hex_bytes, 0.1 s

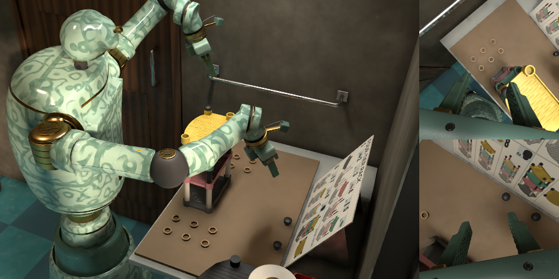R 194 879 1080, 38 91 16, 39 0 -92, 52. L 15 700 1364, 36 93 8, 22 0 -98, 52. Base. Camera 1114, 1 59 81, 100 -2 0

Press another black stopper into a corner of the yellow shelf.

7E383F92D7C383788B86684B79979A7E97A285C862800800800
